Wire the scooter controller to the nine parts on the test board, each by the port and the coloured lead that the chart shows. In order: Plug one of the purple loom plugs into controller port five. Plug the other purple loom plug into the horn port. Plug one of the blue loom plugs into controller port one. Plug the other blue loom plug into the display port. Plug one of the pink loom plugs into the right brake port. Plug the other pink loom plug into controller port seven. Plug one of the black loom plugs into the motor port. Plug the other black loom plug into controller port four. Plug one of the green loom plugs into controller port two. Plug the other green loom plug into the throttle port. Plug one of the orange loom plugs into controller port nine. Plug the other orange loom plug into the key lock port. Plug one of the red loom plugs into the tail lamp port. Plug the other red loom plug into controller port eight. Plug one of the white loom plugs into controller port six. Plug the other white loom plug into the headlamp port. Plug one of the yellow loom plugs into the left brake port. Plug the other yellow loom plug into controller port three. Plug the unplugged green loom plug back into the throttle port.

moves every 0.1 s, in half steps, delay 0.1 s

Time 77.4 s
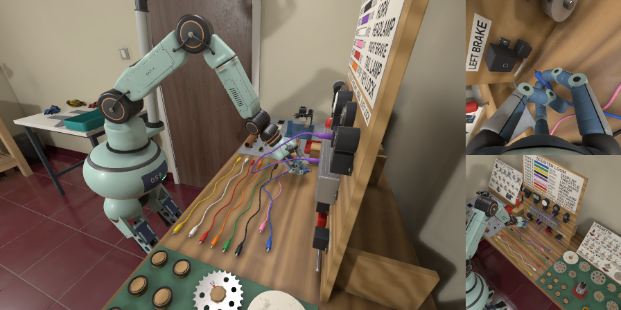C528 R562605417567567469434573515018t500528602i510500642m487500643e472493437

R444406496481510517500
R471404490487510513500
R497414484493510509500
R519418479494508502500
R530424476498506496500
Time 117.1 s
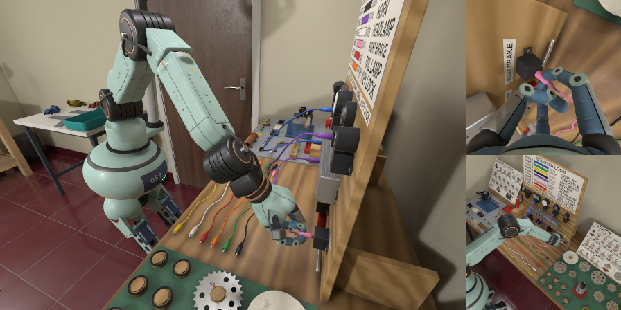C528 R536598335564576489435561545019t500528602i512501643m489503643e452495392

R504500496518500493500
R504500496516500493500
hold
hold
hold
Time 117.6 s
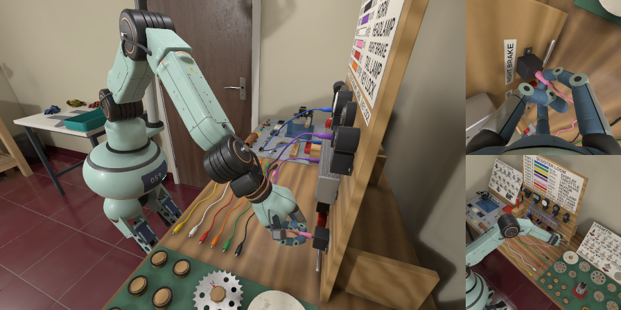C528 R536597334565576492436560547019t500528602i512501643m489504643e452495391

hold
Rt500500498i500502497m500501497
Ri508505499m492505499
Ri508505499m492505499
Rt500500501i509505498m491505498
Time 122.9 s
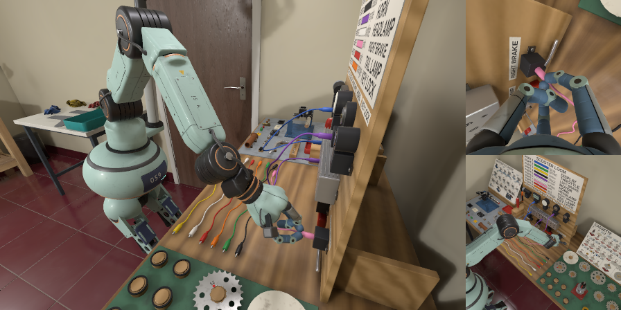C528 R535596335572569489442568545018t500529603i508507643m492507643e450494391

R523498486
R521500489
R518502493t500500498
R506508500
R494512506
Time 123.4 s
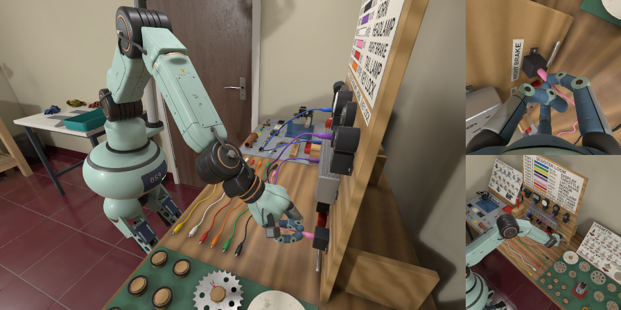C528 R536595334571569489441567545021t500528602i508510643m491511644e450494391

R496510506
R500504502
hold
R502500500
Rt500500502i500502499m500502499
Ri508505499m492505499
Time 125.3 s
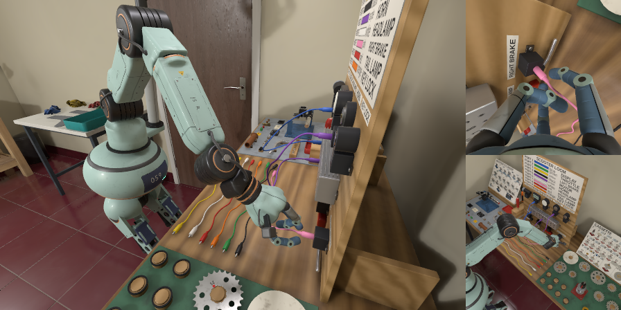C528 R535597335572568489442568545029t500529602i517509646m483510646e450494391

R496498498
hold
hold
hold
Ri492496501m508495501
Ri482490490m518490490
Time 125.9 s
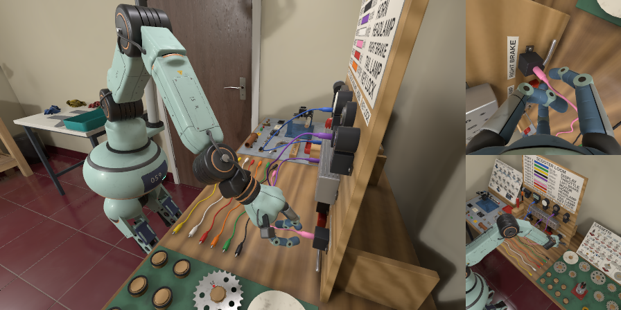C528 R534597335572568489442568545029t500529602i517509646m483510646e450493391

Ri482490490m518490490
Ri484491489m517490488
Ri483492487m518493487
Ri482494487
Rm518495488
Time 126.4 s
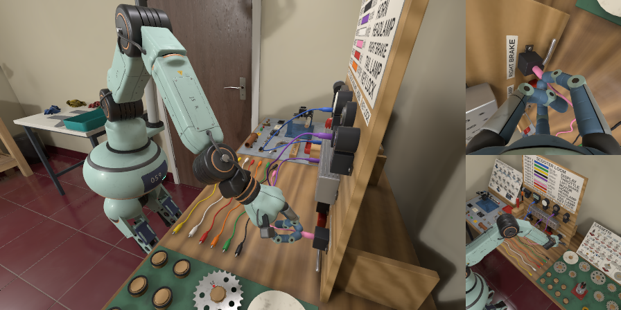C528 R534597335572569489442568545014t500529603i507501642m492502643e450493391

Rt500500498
hold
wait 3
R508498497
R514498495
R520496493
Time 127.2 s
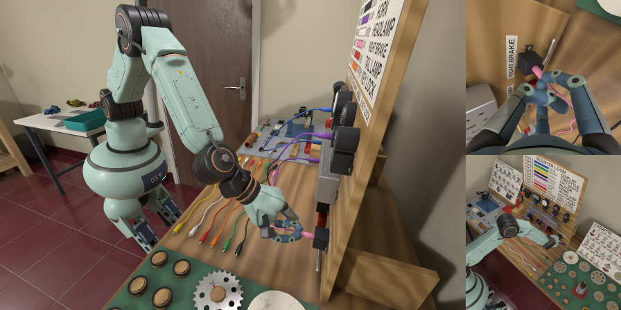C528 R534597335572569489442568545014t500529600i507502642m492502643e450493391

R523496490
R525498490
R529498488
R527498488
R523500488
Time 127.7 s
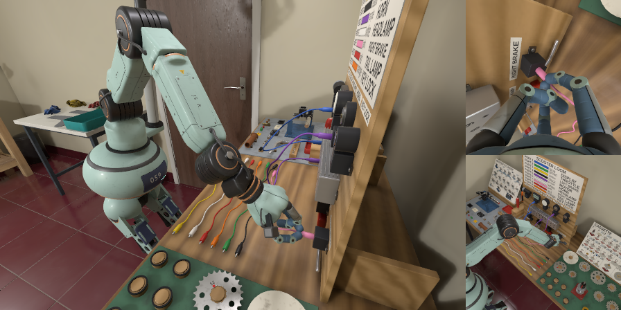C528 R535596335571569489442567545019t500529600i508509643m492509643e450494391

R521500489
R519502491t500500501
R506506498
R494510504
R496508504
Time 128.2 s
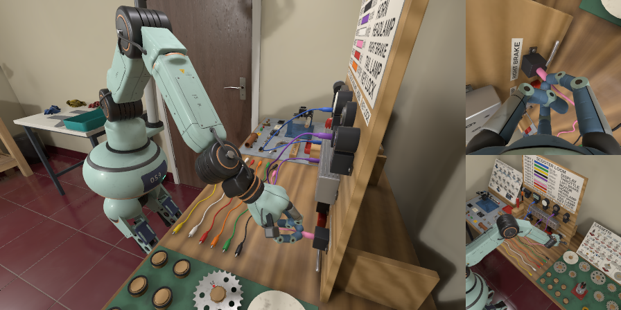C528 R535596335571569489441567545018t500529601i507508643m492508643e450494391

R500502502t500500501i482493488m518493489
Rt500500499i482495488m518496489
R502498498
hold
R508496495i481496488
R514496493t500500501
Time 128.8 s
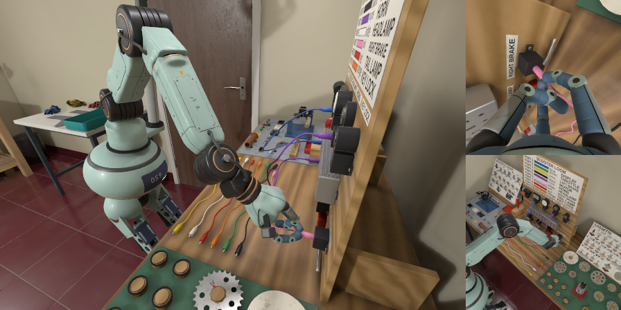C528 R534597336572569489442568545014t500529601i508502642m492502642e450493391

R519496491
R525496490
R529498490t500500501
R533502488
R529502488
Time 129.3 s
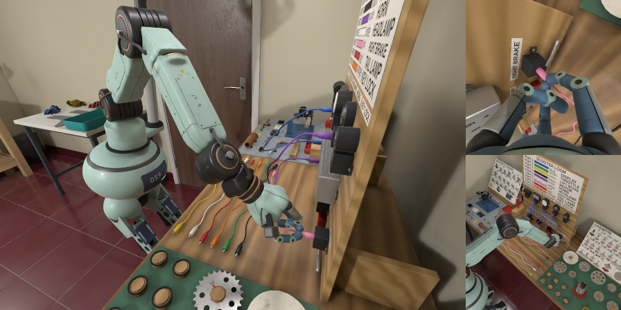C528 R535596335571569489442567545020t500529602i508510643m492510643e450494391

R527500486t500500499
R525500486
R521502491
R508508499
R495512508
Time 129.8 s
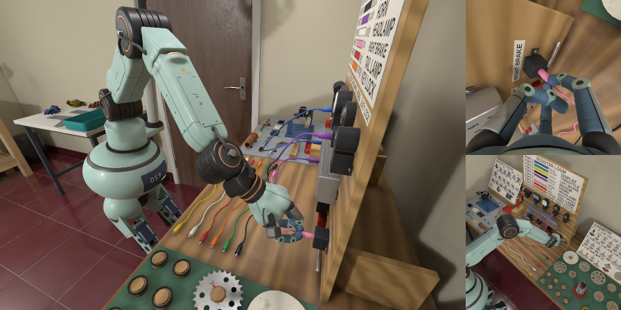C528 R536595334571570490441567545024t500529601i507513644m491513644e450494391

R494510506
Rt500500501i481493487m518494489
Ri481496488
Rm518497490
Ri499501497m501501497
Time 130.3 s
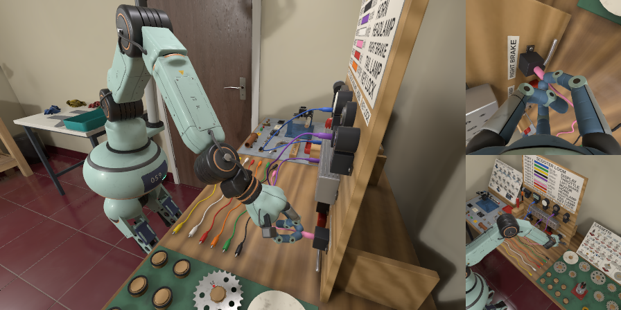C528 R535597335572569489442568545015t500529602i507504643m492504643e450493391

Rt500500499i509505499m492505499
Rt500499498m491505499
Ri509504499m491504499
Ri507504502m493504502
Rt500500501i503502504m497502504
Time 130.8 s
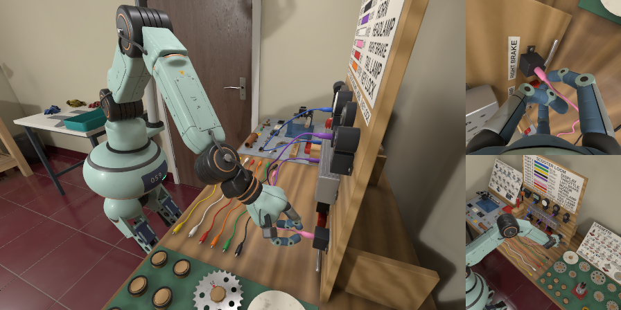C528 R535597335572569489442568545026t500528600i515509641m485509641e450494391

Ri499500503m501500503
Rt500501502i498499503m502499503
Ri498499502m502499502
hold
hold
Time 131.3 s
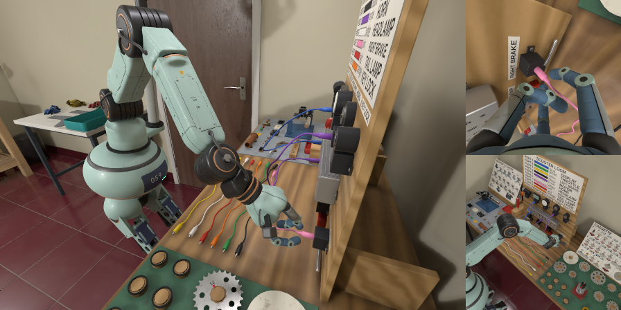C528 R535597335572568489442568545030t500529602i517510646m483510646e450494391

hold
R482488507
R461476515
R440466524
R422464533
R409462544500498500500
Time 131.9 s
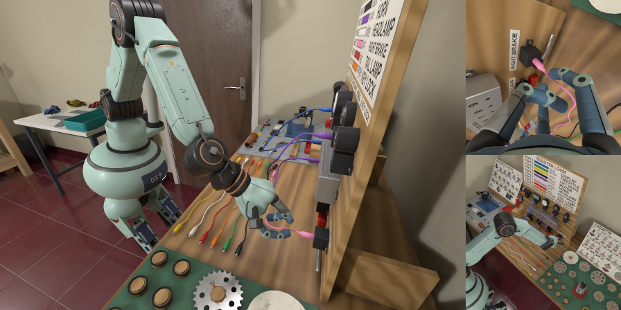C528 R527592338572568488442568545029t500529602i517510646m483510646e445487394

R397462553498494500500
R392464559496482500500
R388464566496470498500
R390468570494460498500
R397474573492454499500
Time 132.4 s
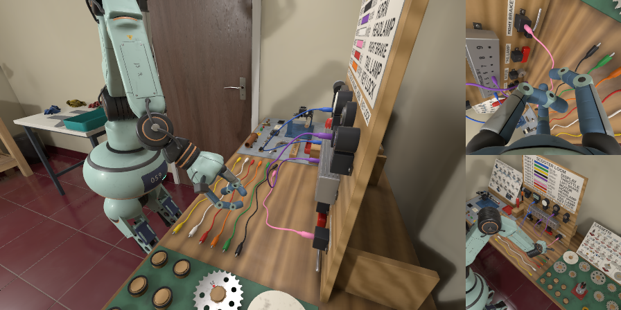C528 R499582353574567495438570536029t500529602i517510646m483510646e430470404

R403482583492450497500
R416492592492448497500
R445510598492450499500
R479528600492452499500
R511544603492452497500
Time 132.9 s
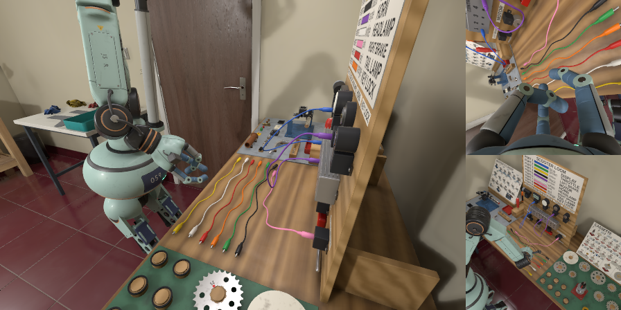C528 R476579377572566520432573501029t500529602i517510646m483510646e420464410

R537554604492450497500
R549558599492450499500
R555558597492450497500
R561554596492452497500
R567552594492456497500
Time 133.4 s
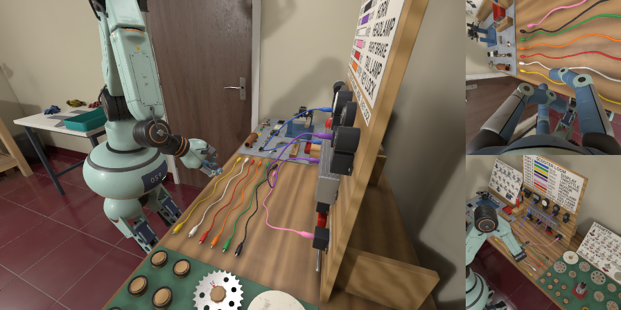C528 R486593406558568545442574465029t500529602i517510646m483510646e433470407

R580548585492464497500
R593542570494474498500
R605528539498484498500
R615518510
R609508487500500500500
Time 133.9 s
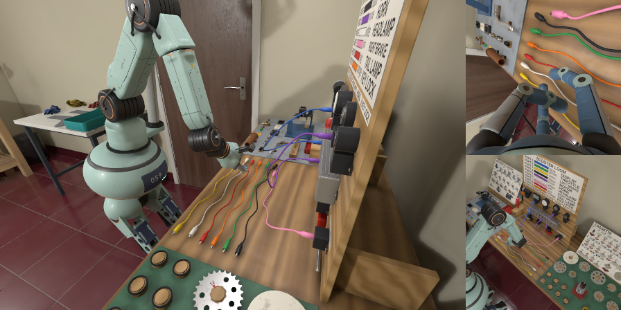C528 R509605426544570557457572445029t500529602i517510646m483510646e453482411

R595504476
R570504475
R551508481
R527504488
hold
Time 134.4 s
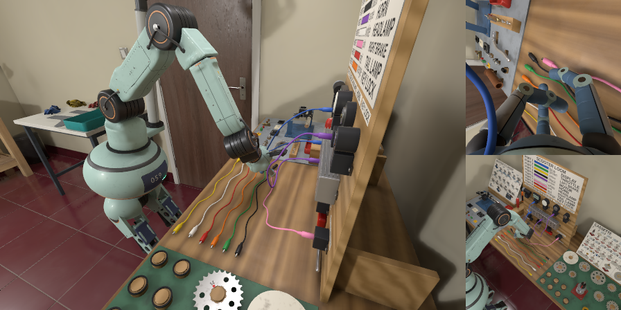C528 R531607421543570557457572445029t500529602i517510646m483510646e462491410

hold
R500500500
R504502502500498500500
R515508511500494500500
R528516522500488500500
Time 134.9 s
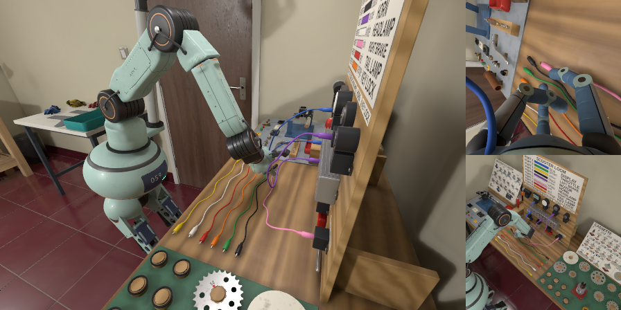C528 R533607420544570557458572445029t500529602i517510646m483510646e462492410

R530524524500486500500
R525526520500488500500
R515520511500492500500
R508512501500498500500
R508506495500510500500
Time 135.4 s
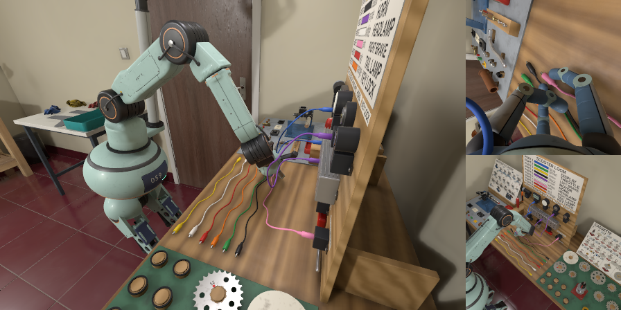C528 R539613426537570561463572441029t500529602i517510646m483510646e468500411

R510502493500516498500
R504506498500512498500
R498512500
R498514502
R498514500
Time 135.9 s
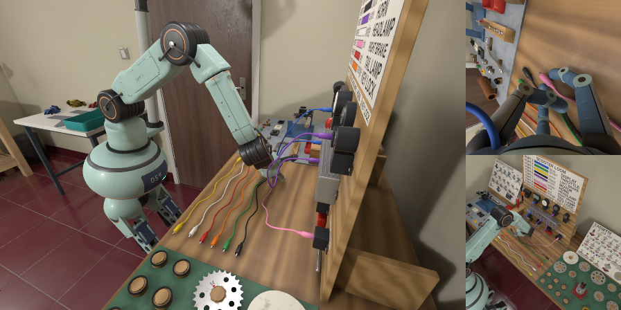C528 R540615425543569558459572444029t500529602i517510646m483510646e469500411

R498510500
Ri500502501
Ri500505502m500504502
Ri500508502m500507502
Ri500511502m500509502
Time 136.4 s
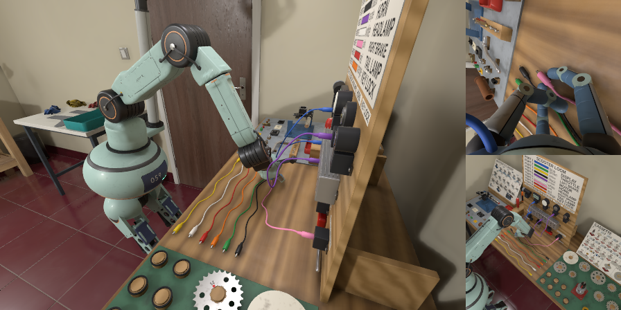C528 R540616425543569558460572444027t500529602i516507646m484507646e469501410

R502508502i500513502m500511502
Ri500514502m499512502
R500510500
hold
hold
Ri484492493m515492493
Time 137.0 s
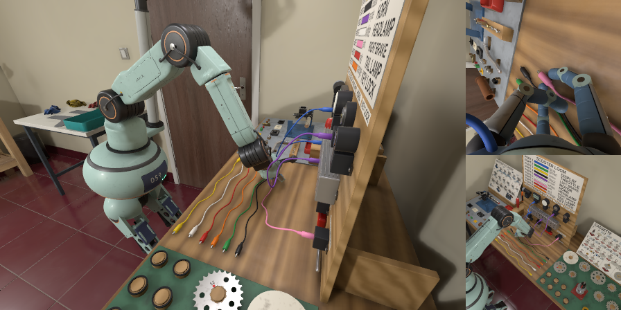C528 R540616425543569558460572444028t500529602i516509647m484509647e469501410

Ri484491492m516491492
Rm514492493
Ri490499496m511498495
Ri489500496
Ri489499496
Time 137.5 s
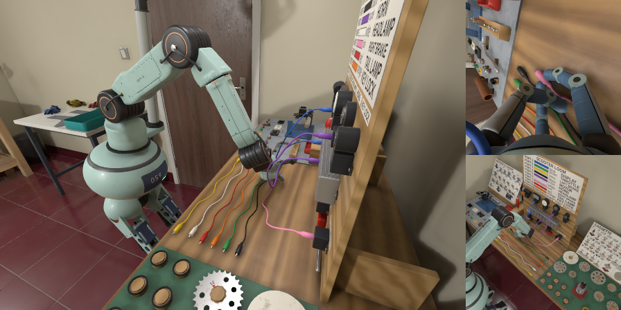C528 R540617425542569558459572444019t500529602i512502645m488502644e470502410

Rm511500496
hold
hold
hold
Rt500499498i481494488m519494488
Rt500499499
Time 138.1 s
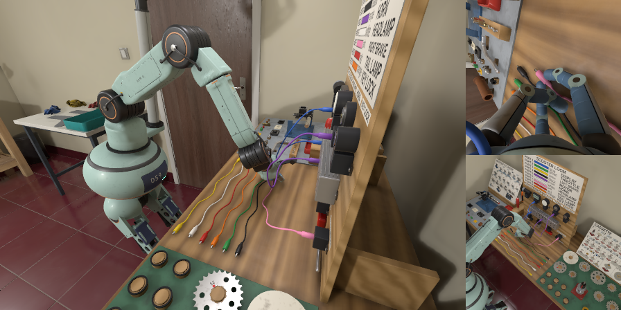C528 R540617425543569558459572444020t500529602i512503645m488503645e470502410

hold
Rt500500501i482497490m518497490
Rm518499491
hold
hold
hold
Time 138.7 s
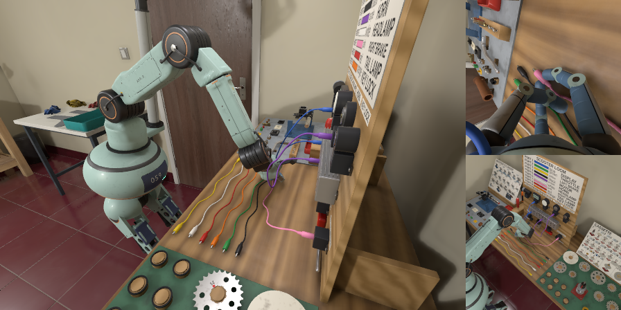C528 R540617425543569558459572444018t500528602i511500644m489500643e470502410

hold
hold
R494488496
R481474489
R459464483498504504500
R437460480499508508500
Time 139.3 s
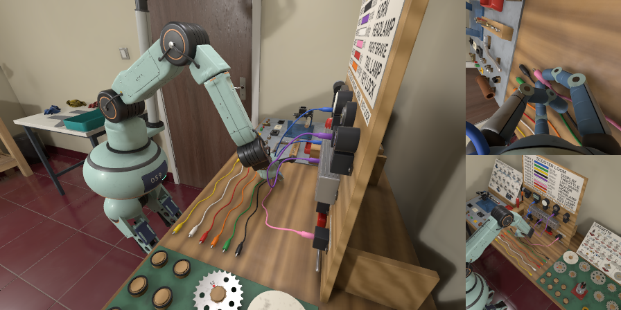C528 R538614424543569558459572444018t500528602i511500644m489500643e468499410

R417464482493516513500
R403466483485524519500
R403466485475530522500
R417462486467532520500
R445450484463530511500
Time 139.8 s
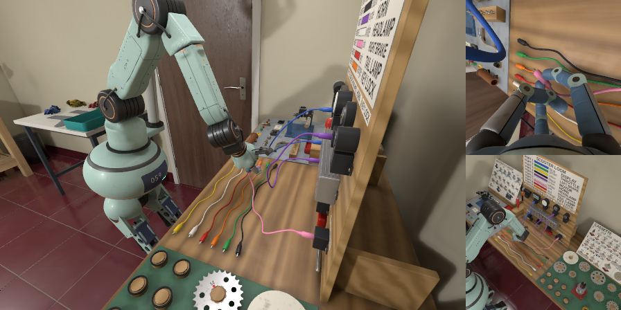C528 R516605418543580542441560446018t500528602i511500644m489500643e452479415

R477436480460526503500
R506424476458528495500
R528416470453530487500
R532420468457530487500
R532428466463530486500
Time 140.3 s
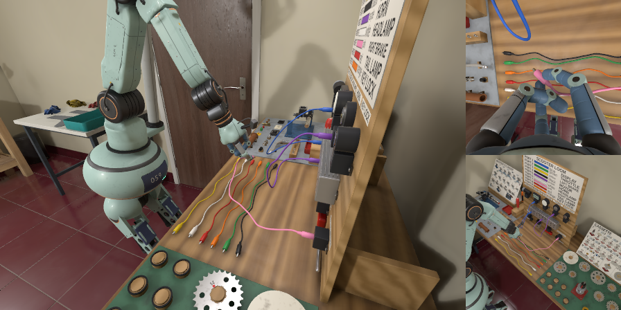C528 R512586410550587497426540447018t500528602i511500644m489500643e432462431

R535432460465532482500
R542432447464538478500
R548438437464544478500
R547460429465546482500
R549486421465546484500
